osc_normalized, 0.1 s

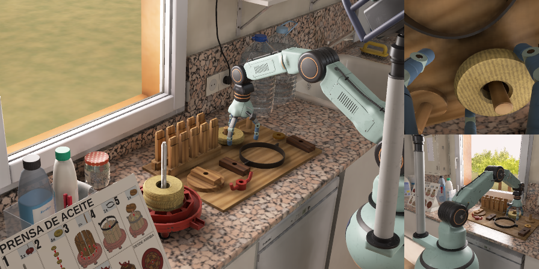R 635 -98 46, 0 0 -100, 82 57 0, 123, tips 0 -63 149, 63 32 148, -66 34 148. Base. Camera -508 1570 1060, 55 -70 -45, -77 -64 4

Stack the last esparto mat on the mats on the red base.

[0.000, 0.000, 0.058, 0.000, 0.000, 0.000, -0.52, 0.000, 0.000, 0.000, 0.000, 0.000, 0.000, 0.000, 0.000, 0.000, 0.000, 0.000, 0.000]
